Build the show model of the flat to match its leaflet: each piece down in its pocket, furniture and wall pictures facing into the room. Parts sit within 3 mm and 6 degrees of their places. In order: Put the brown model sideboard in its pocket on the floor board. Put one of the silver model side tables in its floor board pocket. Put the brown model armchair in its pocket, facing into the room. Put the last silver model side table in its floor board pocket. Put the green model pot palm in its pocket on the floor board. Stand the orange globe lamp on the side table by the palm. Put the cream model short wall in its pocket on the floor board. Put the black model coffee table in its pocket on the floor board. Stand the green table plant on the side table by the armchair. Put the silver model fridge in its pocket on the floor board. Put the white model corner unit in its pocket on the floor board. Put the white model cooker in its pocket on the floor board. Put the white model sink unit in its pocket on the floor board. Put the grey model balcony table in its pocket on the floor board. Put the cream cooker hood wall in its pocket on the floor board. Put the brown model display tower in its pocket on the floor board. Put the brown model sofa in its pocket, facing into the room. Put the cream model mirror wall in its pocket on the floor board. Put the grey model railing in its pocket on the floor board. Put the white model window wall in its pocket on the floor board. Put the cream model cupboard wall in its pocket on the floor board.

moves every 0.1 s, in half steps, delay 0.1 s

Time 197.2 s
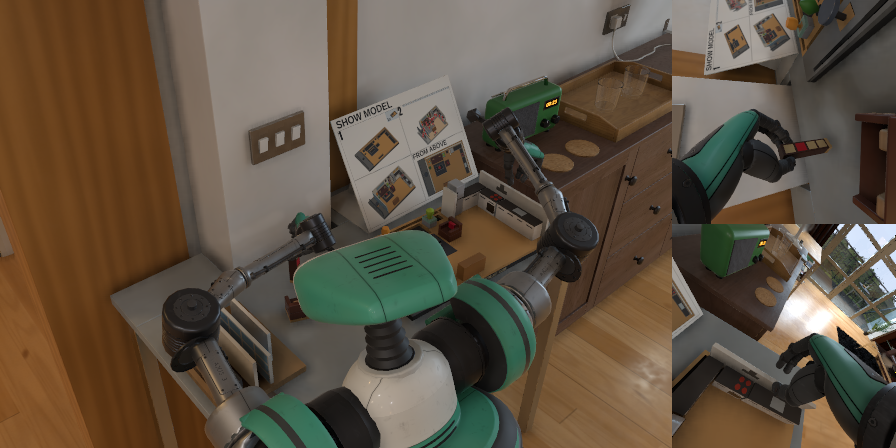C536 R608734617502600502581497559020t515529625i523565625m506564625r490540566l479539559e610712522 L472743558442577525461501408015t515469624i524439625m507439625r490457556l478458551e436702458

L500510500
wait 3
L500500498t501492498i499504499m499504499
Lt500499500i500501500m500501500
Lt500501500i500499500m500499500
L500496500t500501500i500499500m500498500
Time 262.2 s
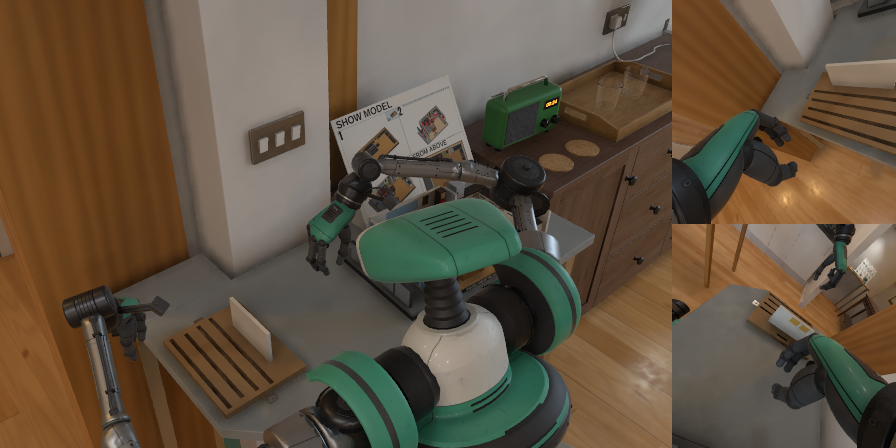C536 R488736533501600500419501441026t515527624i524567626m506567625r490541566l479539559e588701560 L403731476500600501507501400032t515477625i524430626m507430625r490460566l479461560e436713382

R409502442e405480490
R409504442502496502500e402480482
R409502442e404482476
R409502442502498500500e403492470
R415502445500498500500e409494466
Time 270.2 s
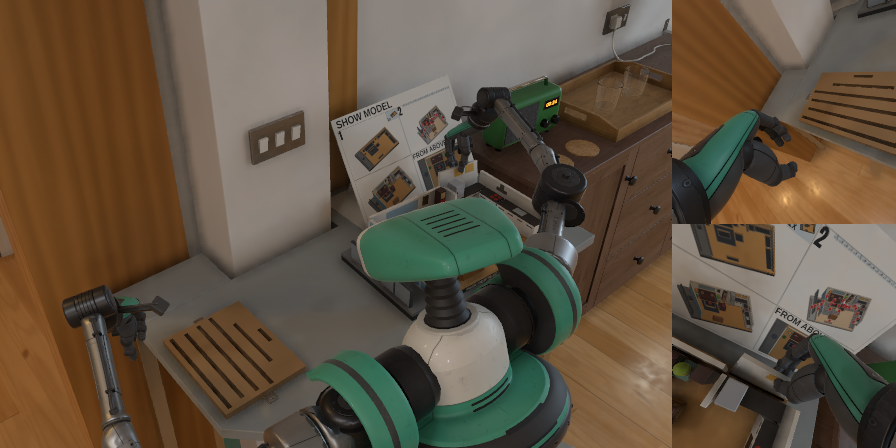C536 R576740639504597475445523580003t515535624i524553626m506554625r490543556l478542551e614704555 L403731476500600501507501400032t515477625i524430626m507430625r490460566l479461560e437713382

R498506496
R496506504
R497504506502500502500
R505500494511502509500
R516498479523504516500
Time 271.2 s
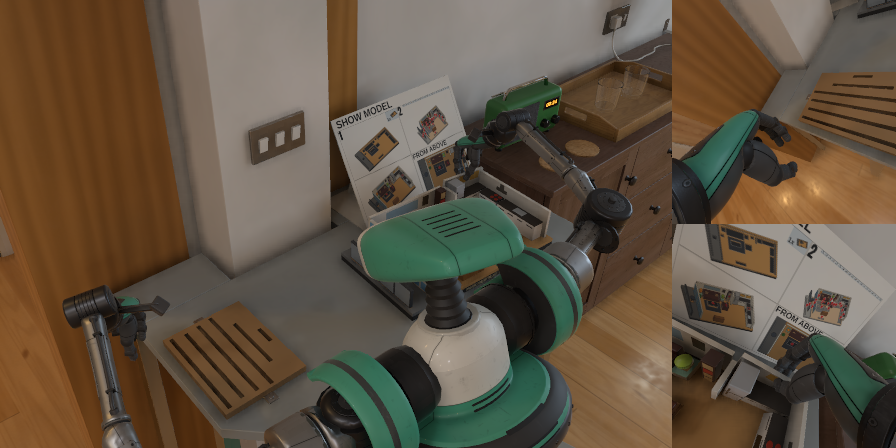C536 R579742634492600497445498584003t515535624i524553626m506554625r490543556l478542551e634712543 L403731476500600501507501400032t515477625i524430626m507430625r490460566l479461560e437713382

R491510493507500487500
R491506493
R496504496
R498502498
hold
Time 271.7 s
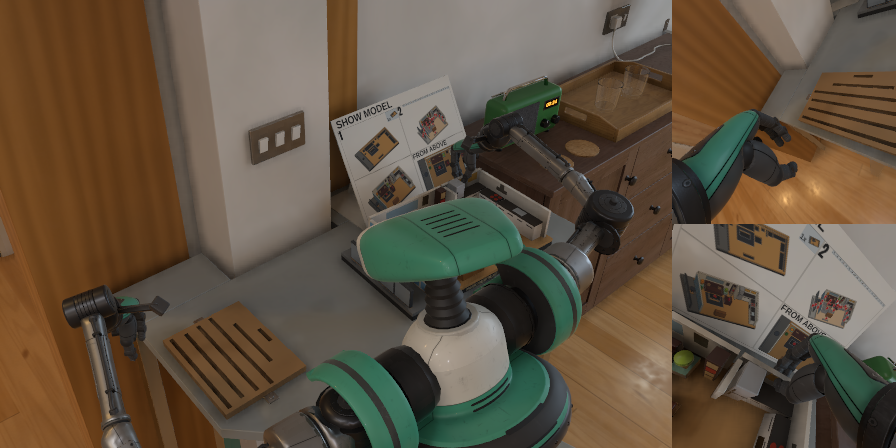C536 R577744633498600501445498583003t515535624i524553626m506554625r490543556l478542551e635712542 L403731476500600501507501400032t515477625i524430626m507430625r490460566l479461560e437713382

hold
hold
hold
R500500498t501514496
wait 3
Rt501507498i499496498m500497499
R500502500t500500499i500499500m500499500
Rt500499500i500501500m500501500
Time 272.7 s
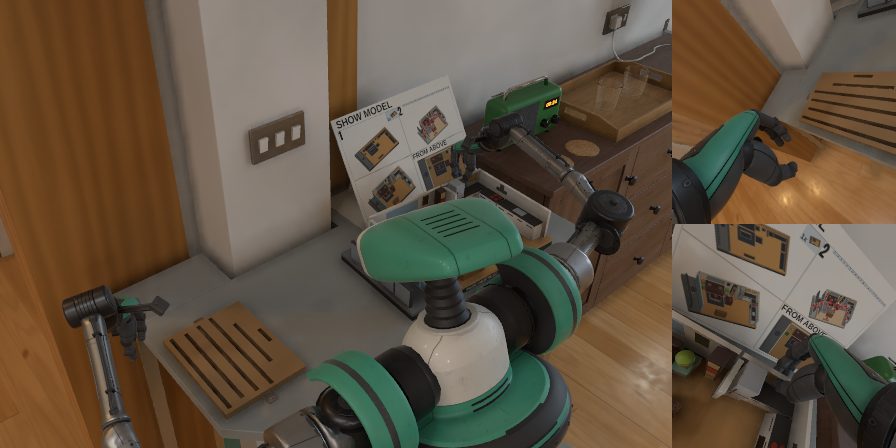C536 R577744633498600501445498583004t515535624i524553626m507554625r490543556l478542551e635712542 L403731476500600501507501400032t515477625i524430626m507430625r490460566l479461560e437713382

Rt500499500i500502500m500502500
R500500498t500498500i500503500m500503500
R500496498t500498500i500503500m500503500
R500482500t500494500i500510500m500508500r500500503l500499503
R500466500t501496500r500499504
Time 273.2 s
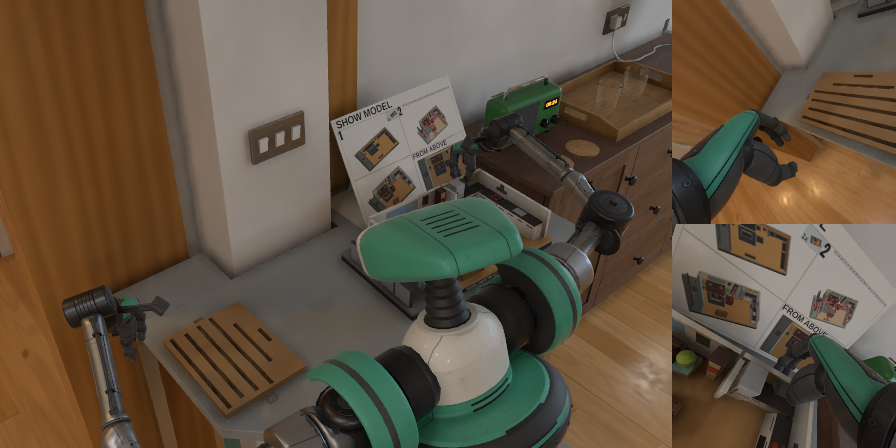C536 R577744633498600501445499583010t514532624i524557626m507558625r490543556l478542551e635712542 L403731476500600501507501400032t515477625i524430626m507430625r490460566l479461560e437713382

R500452500t501498500i499506500r500498507l501498506
R500450500l500499504
R500466500t500501500r500501503l500500503
Rr500500502l500500502
Rr500500502
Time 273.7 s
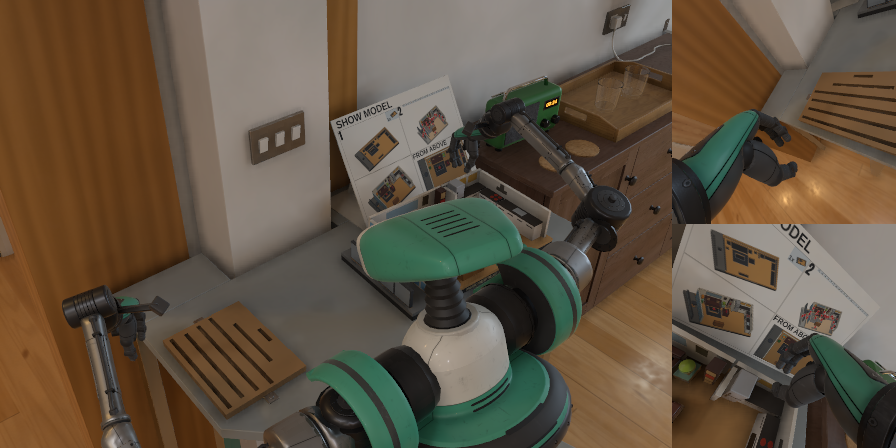C536 R577735633498600501445498583020t515529624i523564626m507564625r490541563l478540557e634711544 L403731476500600501507501400032t515477625i524430626m507430625r490460566l479461560e437713382

hold
R500496500t500498500i500502499m500503500l501500501
R500482500t500492500i500508499m500508500r500499501
R500464500t500487500i500513500m500513500
R500446498t500483500i500517500m500516500l500499501
R500436498502500498500t500487500i500513500m500513500
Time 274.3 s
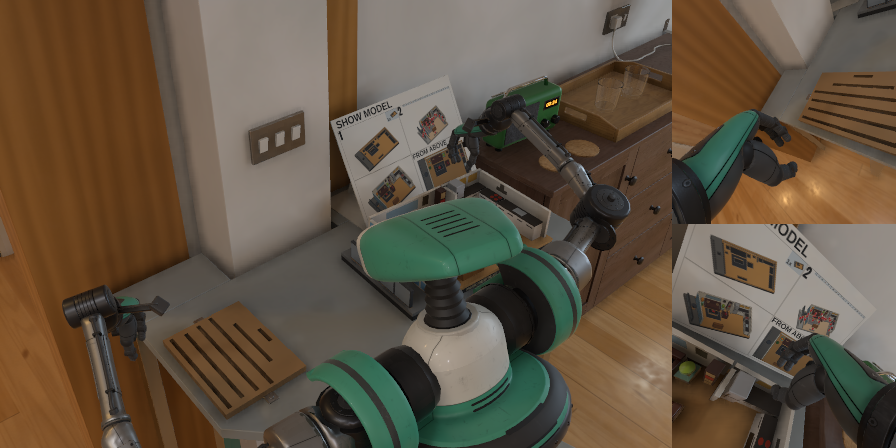C536 R577731633498600501445498583034t515522624i523571625m507571625r490540566l479540559e633710544 L403731476500600501507501400032t515477625i524430626m507430625r490460566l479461560e437713382

R500436498502500496500
R500446500499502494500e481474510 Le500502500
R500466500
R500486500
hold
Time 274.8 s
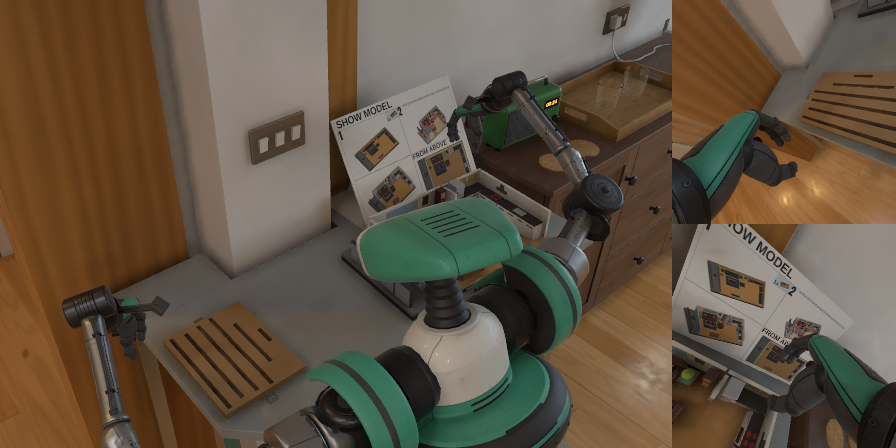C536 R577717633501600501446500584060t515510624i523584625m507584625r490540566l478539560e629705547 L403731476500600501507501400032t515477625i524430626m507430625r490460566l479461560e437713382

hold
hold
hold
hold
hold
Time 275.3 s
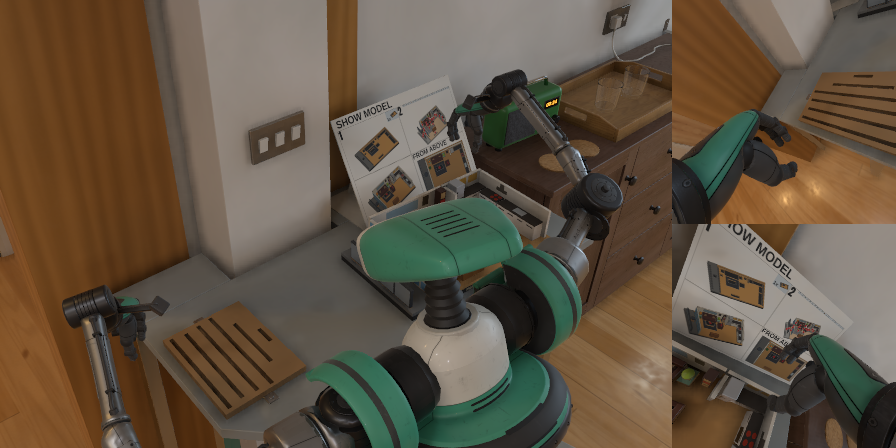C536 R577718633501600501446500584060t515509624i523584625m507584625r490540566l478539560e628705547 L403731476500600501507501400032t515477625i524430626m507430625r490460566l479461560e436713382

hold
hold
hold
hold
hold
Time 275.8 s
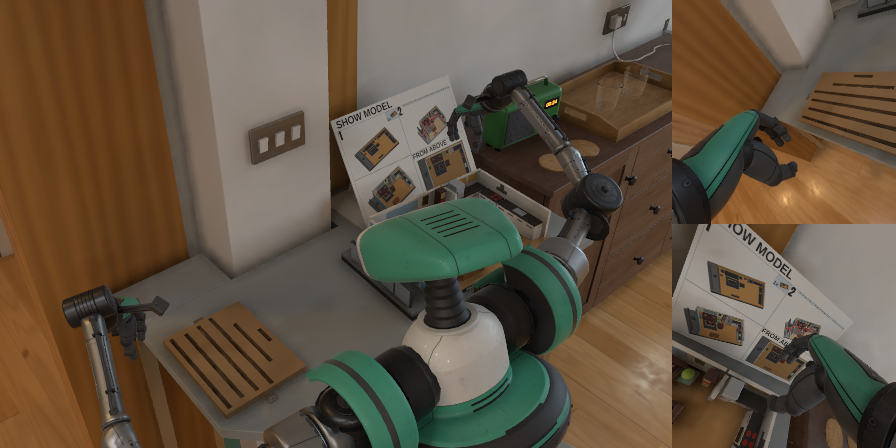C536 R577718633501600501446500584060t515509624i523584625m507584625r490540566l478539560e628705547 L403731476500600501507501400032t515477625i524430626m507430625r490460566l479461560e436713382

done
